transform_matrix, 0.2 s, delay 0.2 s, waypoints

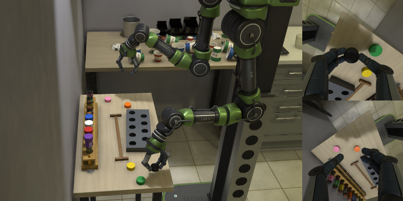R 446 -296 1073, 0 0 -100, -90 44 0, 43, tips 0 -31 146, 12 30 146, -12 30 146. L 381 291 931, 0 1 -100, 90 44 0, 28, tips 0 21 144, 12 -24 146, -12 -24 146. Base. Camera 591 1386 1984, -14 -83 -54, -99 13 4
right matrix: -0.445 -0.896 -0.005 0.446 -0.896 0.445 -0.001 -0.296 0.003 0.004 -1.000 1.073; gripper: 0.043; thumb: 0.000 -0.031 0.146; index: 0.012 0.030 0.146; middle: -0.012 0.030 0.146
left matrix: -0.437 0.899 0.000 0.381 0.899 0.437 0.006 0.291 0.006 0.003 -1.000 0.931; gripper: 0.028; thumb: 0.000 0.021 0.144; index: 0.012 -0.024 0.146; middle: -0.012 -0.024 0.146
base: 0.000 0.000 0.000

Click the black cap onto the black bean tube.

right matrix: -0.448 -0.894 0.002 0.446 -0.894 0.448 -0.001 -0.296 0.000 -0.002 -1.000 1.073; thumb: 0.000 -0.031 0.145
left matrix: -0.441 0.897 -0.002 0.438 0.897 0.441 -0.004 0.215 -0.002 -0.003 -1.000 0.978; gripper: 0.013; thumb: 0.000 0.005 0.139; index: 0.012 -0.007 0.141; middle: -0.012 -0.009 0.141
base: 0.000 0.001 0.001
